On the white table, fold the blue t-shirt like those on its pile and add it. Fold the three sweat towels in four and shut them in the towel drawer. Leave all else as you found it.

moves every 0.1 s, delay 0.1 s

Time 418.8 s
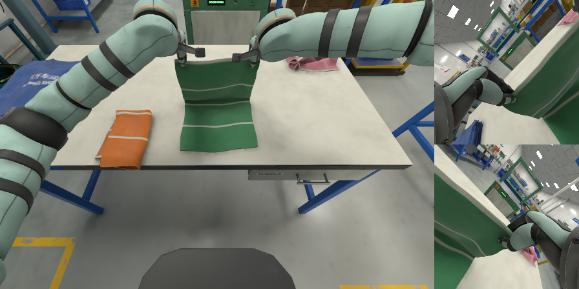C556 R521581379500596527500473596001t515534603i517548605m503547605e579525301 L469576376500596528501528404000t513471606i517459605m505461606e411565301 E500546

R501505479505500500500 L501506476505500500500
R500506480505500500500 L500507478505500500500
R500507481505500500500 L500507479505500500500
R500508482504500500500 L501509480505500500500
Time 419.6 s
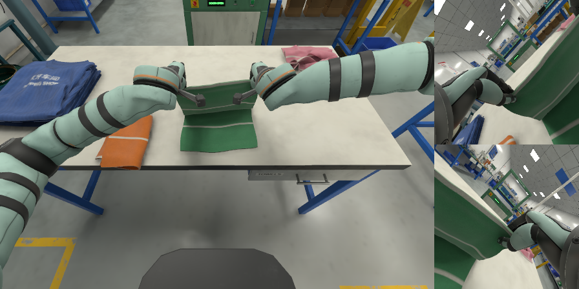C555 R521588364499591542500458591001t515534603i517548605m503547605e586530299 L469584358500591542501542409000t513471606i517459605m505461606e402577294 E500546

R500514484504500500500 L501515482504500500500
R500514485504500500500 L500516483504500500500
R500514486504500500500 L500516484504500500500
R500515486504500500500 L501517485503500500500
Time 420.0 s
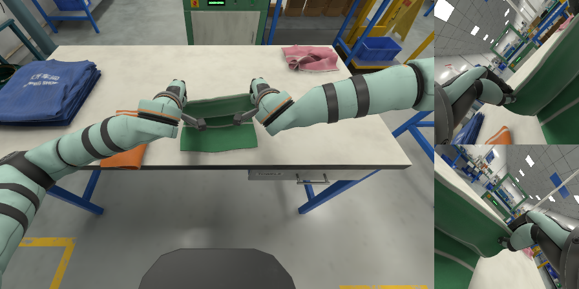C555 R521595357499588548500452588001t515534603i517548605m503547605e587535300 L470591350500588548501548412000t513471606i517459605m505460606e400583289 E500546

R500515486503500500500 L501517485503500500500
R500516487503500499500e496514503 L500517486503500500500
R501516488503500499500 L500518487503500500500
R500515488503500500500 L500518487502500500500
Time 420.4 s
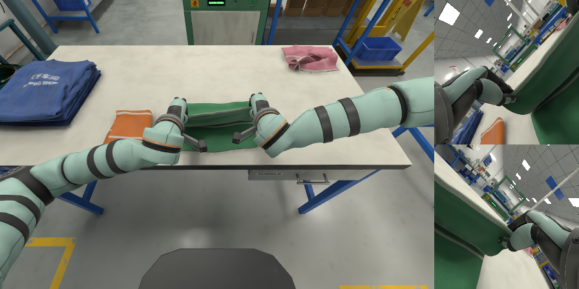C555 R521602352500585552499448585001t515534603i517548605m503547605e587542301 L470600344500585553501553415000t513471606i517459605m505460606e398589284 E500546

R500516488 L500518487502500500500e496506492
R500516488502500500500 L500519487502500500500
R500515488503500500500 L500518488502500500500
R500514489e503525496 L500516489502500500500
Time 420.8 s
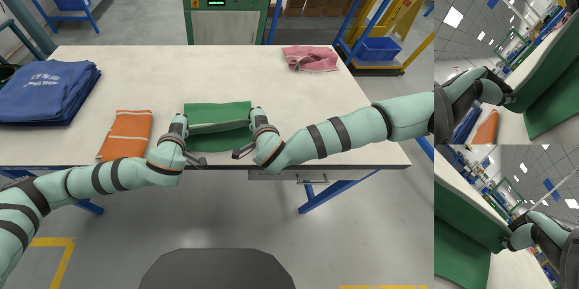C555 R521610347500583555499445583001t515534603i517548605m503547605e587550301 L470609339500583555501555417000t513471606i517459605m505460606e397593280 E500546

R500512490501500500500e504523495 L500515490
R500509492e502516496 L500511492
R500506494e501512497 L500507494
L500503497501500500500
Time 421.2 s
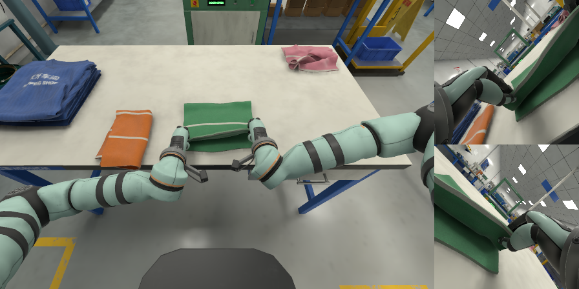C555 R521616343500582557499443582001t515534603i517548605m503547605e588559299 L470615335500582557501557418000t513471606i517459605m505460606e396596276 E500546

hold
R500498499501500500500
hold
hold
